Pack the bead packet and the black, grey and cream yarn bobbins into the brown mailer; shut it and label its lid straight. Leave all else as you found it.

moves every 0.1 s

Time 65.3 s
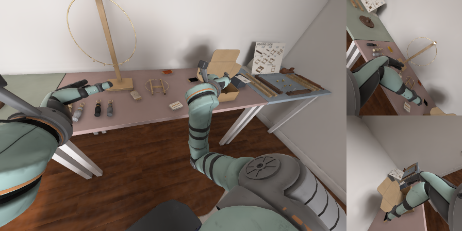C548 R545552356494515599600500506080t513490603i518589604m503590605e541616297 L460541308549503587582465455081t513510603i518411604m503411605e392559244

R500500498 L500500498
R500499498
R502497499502502498500
R505493501504504496500e512499503
R508488502506505493500e513499504
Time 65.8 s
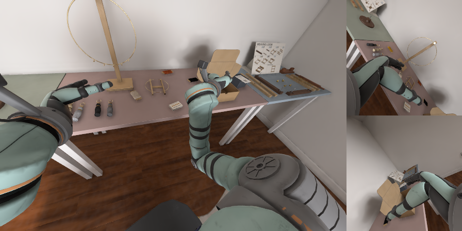C548 R546551357496514599600498504080t513490603i518589604m503590605e543616297 L460541308549503587582465455081t513510603i518411604m503411605e392559244

R510483503509507489500e518499505
R511478505512509486500e523498506
R510473506514508484500e526496507
R507468506517507480500e529495506
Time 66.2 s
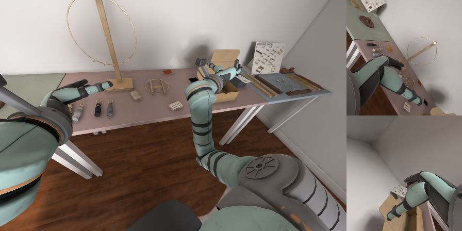C548 R552542359509499600598481491080t513490603i518589604m503590605e549615299 L460541308549503587582465455081t513510603i518411604m503411605e392559244

R501465507519505476500e531495506
R493464509520502473500e534493507
R483466512520498470500e536490506
R474471514518494466500e537488505
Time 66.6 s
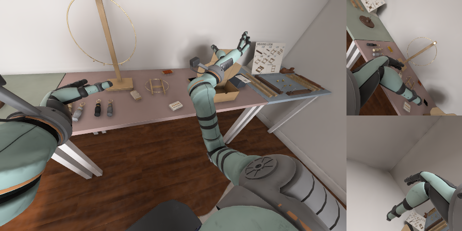C548 R549524365506465594581447475080t513490603i518589604m503590605e562612302 L460541308549503587582465455081t513510603i518411604m503411605e392559244

R466480517515489464500e538486505
R460492521510484462500e538484505 L500501497
R458505524504481460500e538481504
R460520527497479460500e538478503
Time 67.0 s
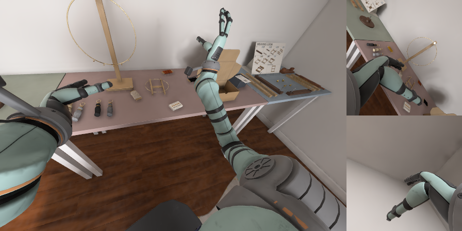C548 R531519374464460584546414478080t513490603i518589604m503590605e576606304 L460541308549503587582465455081t513510603i518411604m503411605e392559243

R466534527489479461500e537475503
R475545526483480462500e534473503
R487555526477483463500e528474502
R502562525471488465500e524474502
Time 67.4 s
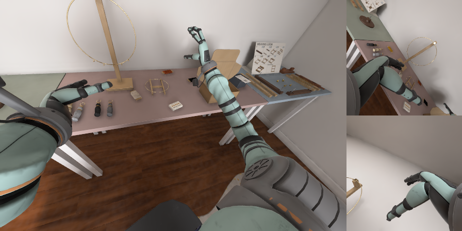C548 R520537386433501574501400502080t513490603i518589604m503590605e591595304 L460541308549503587582465455081t513510603i518411604m503411605e392559243

R516563520468492468500e522473502
R529561516466497471500e519473503
R538555511467501473500e516473503
R544547506469505475500e513474504
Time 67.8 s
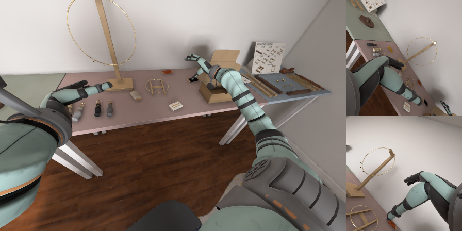C548 R531569395444567548454426550080t513490603i518589604m503590605e601584304 L460541308549503587582465455081t513510603i518411604m503411605e392559243

R547539501471508478500e510475504
R548531497474510480500e507478504
R546523494478510483500e505480504
R540517493481510486500e503483504
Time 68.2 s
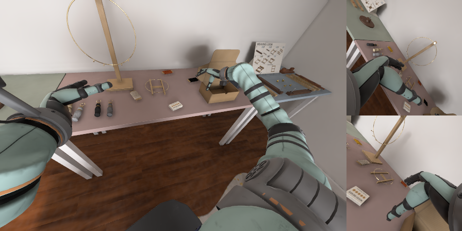C548 R550583395469592524447462576080t513490603i518589604m503590605e606574303 L460541308549503587582465455081t513510603i518411604m503411605e392559243

R534512493485509488500e500486506
R527507494489507490500e498490506
R518504494493505493500e497493507
R509502495496503496500e496497506
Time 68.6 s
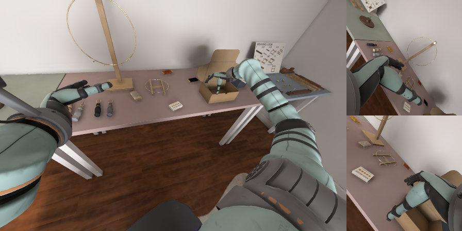C548 R566588392486599506453489588080t513490603i518589604m503590605e608569303 L460541308549503587582465455081t513510603i518411604m503411605e392559243

R503500497
hold
hold
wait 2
R500500497
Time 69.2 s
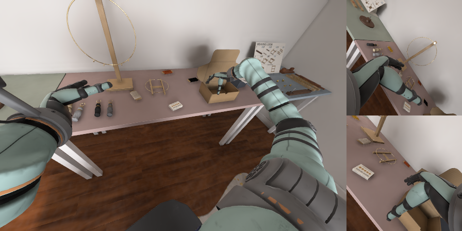C548 R566589392488599504454491588080t513490603i518589604m503590605e608569303 L460541308549503587582465455081t513510603i518411604m503411605e392559243

R500500495
hold
hold
hold
hold
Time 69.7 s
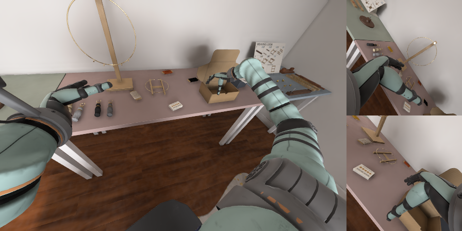C548 R567589391488599504454491588080t513490603i518589604m503590605e608569302 L460541308549503587582465455081t513510603i518411604m503411605e392559243

L498500499501499497500
L494499500501497493500
L490497501502495488500
L486496502503493483500e501506500
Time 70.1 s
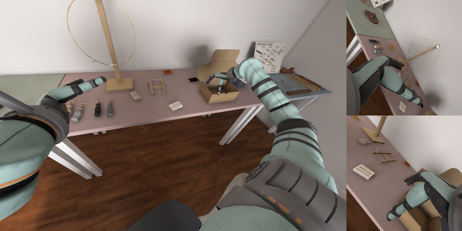C548 R566589391488599504454491588080t513490603i518589604m503590605e608569302 L456540309544495589579454458081t513510603i518411604m503411605e392561243

L481497503504491479500e500507498
L476497503505490474500e500511497
L472498504507488469500e500514497
L466499504508485465500e501514496
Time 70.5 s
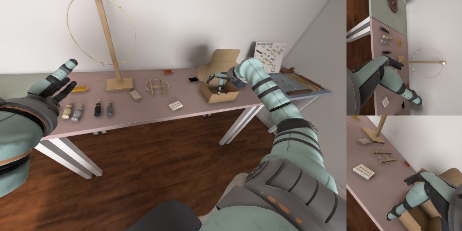C548 R567588391488599504454491588080t513490603i518589604m503590605e609569302 L445538312522473594559427465081t513510603i518411604m503411605e390565240

L461500503509483462500e501515495
L457503500511482459500e501517493
L452508498513480456500e500519492
L448512497516478453500e501519491
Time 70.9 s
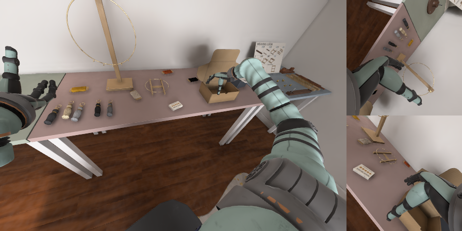C548 R567588391488599504454491588080t513490603i518589604m503590605e609568302 L423539313472459587515409462081t513510603i518411604m503411605e389572234

L446516494518476451500e502520490
L445520490520474450500e502520488
L443525486523472450500e503520486
L443529483526470450500e503521485
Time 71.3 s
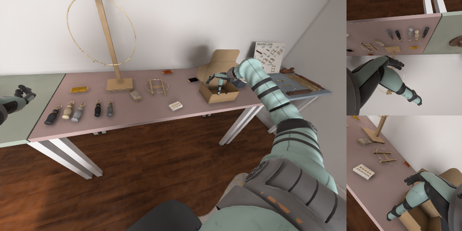C548 R566589391488599504454491588080t513490603i518589604m503590605e608569302 L400548309422476558475427436081t513510603i518411604m503411605e388582226

L445532480529469451500e503520485
L446535477531468453500e503520483
L447537474533466455500e504519482
L450537471536465458500e505518482
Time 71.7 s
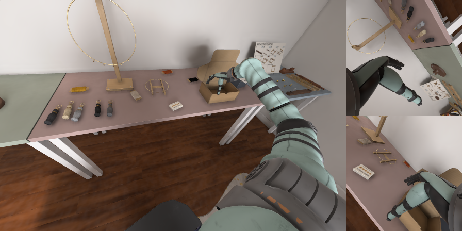C548 R567588391488599504454491588080t513490603i518589604m503590605e609569302 L375564299404526514482485403081t513510603i518411604m503410605e389591216

L452537469538463461500e505517481
L453536467538463465500e506515481
L454535465539462470500e506514480
L456533462540462474500e506513480
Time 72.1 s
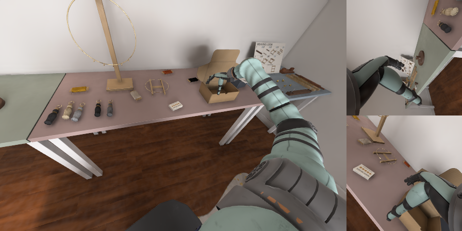C548 R567588391488599504454491588080t513490603i518589604m503590605e609569303 L355581284431572495543535417081t513510603i518411604m503410605e391598204

L457530460540462478500e506512480
L459528458539462483500e507510481
L461525455537463487500e507508481
L463522453536465491500e507507482
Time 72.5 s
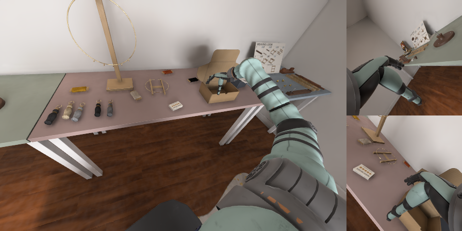C548 R567588391488599504454491588080t513490603i518589604m503590605e609569303 L337594267454588512586548482081t513510603i518411604m503410605e394603192

L466520452534466494500e507507483
L469518452531468497500e506505485
L472515453529471500500e506504486
L476512454526473502500e505504487
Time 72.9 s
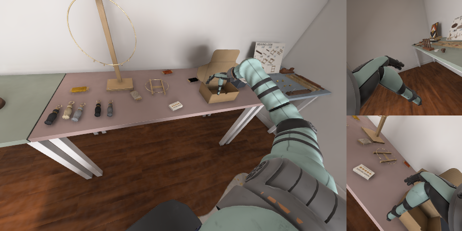C548 R567589391488599504454491588080t513490603i518589604m503590605e609569303 L323601248449580531582535545081t513510603i518411604m503410605e397605182

L480510456523475503500e504503490
L483508460520478504500e504502492
L486507464517482505500e504501494
L489506469514485505500e503502495
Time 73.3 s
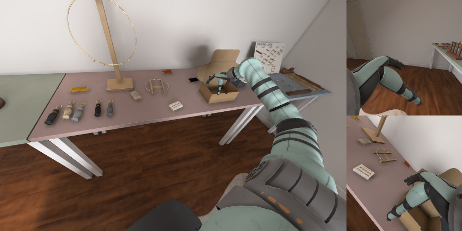C548 R567588391488599504454491588080t513490603i518589604m503590605e609569303 L315603230434566535560519578081t513510603i518411604m503410605e399606175

L492505475511487504500e502501498
L494503480509490503500e501501500
L497502487506494502500e500501502
L498502492502497501500
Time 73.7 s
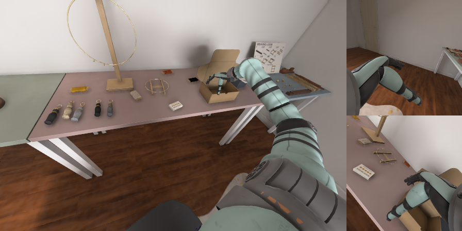C548 R567588391488599504454491588080t513490603i518589604m503590605e609569303 L312604222426558534547510588081t513510603i518411604m503410605e400606172

hold
hold
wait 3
L500503498
hold
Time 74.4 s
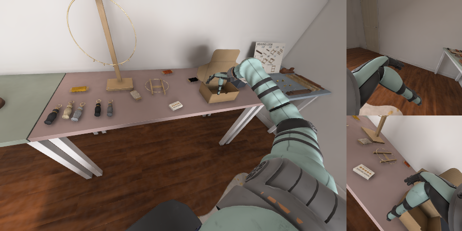C548 R567588391488599504454491588080t513490603i518589604m503590605e609569303 L312604221425558533546510588081t513510603i518411604m503410605e400606172

hold
L500501498
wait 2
B501497499
B503492496
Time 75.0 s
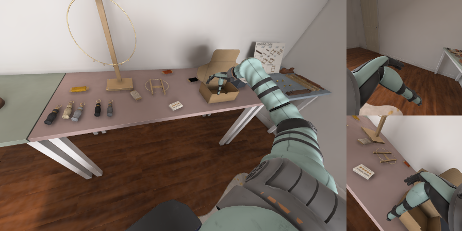C548 R567588392488599504454490588080t513490603i518589604m503590605e609569303 L312604221425558533546510588081t513510603i518411604m503410605e401606172

B506486493
B509479491
B511472488
B513466485
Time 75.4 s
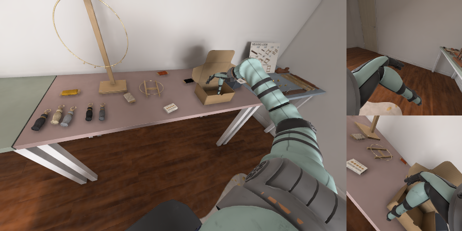C548 R567588392488599504454491588080t513490603i518589604m503590605e609569304 L312605222425558533546510588081t513510603i518411604m503410605e401606173

B515460482
B517455480
B519450478
B521446476
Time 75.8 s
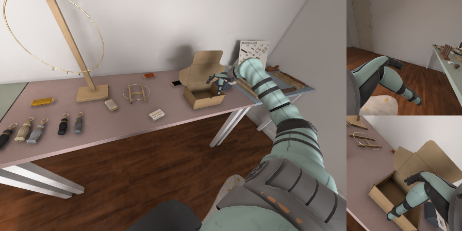C548 R568588391488599504454491588080t513490603i518589604m503590605e611568302 L313605220426558533546510588081t513510603i518411604m503410605e403606171

B522443474
B523439473
B524436472
B524434470
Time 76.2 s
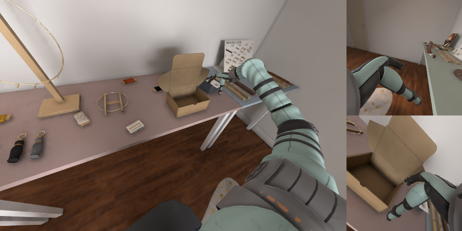C548 R569588391488599504454490588080t513490603i518589604m503590605e612569302 L314604220425558533546510588081t513510603i518411604m503410605e404606171

B525434470
B525433470
B525433470
B525435471
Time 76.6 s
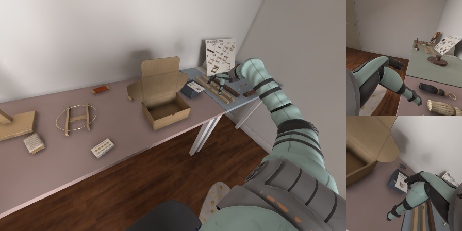C548 R569588391488599504454491588080t513490603i518589604m503590605e612568301 L314604220425558533546510588081t513510603i518411604m503410605e404606170

B524437472
B523439472
B522441474
B521445476
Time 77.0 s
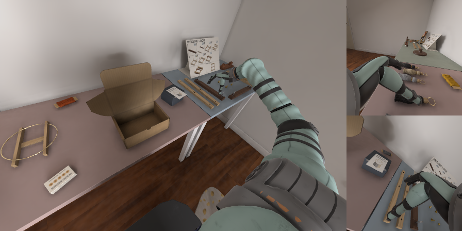C548 R569588391488599504454491588080t513490603i518589604m503590605e612568301 L314604220425558533546510588081t513510603i518411604m503410605e403606170

B519450477
B517454479
B516459482
L500501497501500500500 B514465484
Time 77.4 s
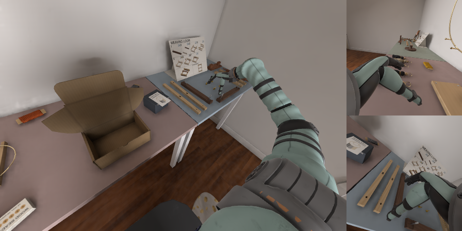C548 R569588391488599504454491588080t513490603i518589604m503590605e611568301 L314604220425558533546510588081t513510603i518411604m503410605e403606170

B511471487
B509477490
B506484493
B503491496
